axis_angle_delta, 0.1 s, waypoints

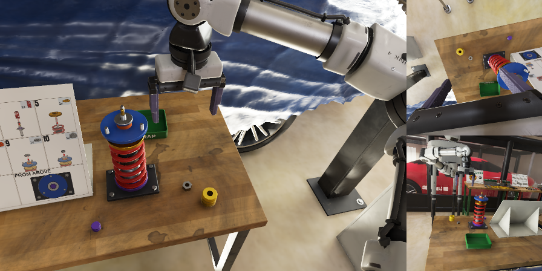R 713 11 1058, 0 0 -100, 11 99 0, 110. Camera 320 185 1446, 60 -34 -73, -40 -91 10

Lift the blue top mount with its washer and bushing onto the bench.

position: 2.3 3.4 1.8; rotation: 0.00 0.00 -1.00 18.3
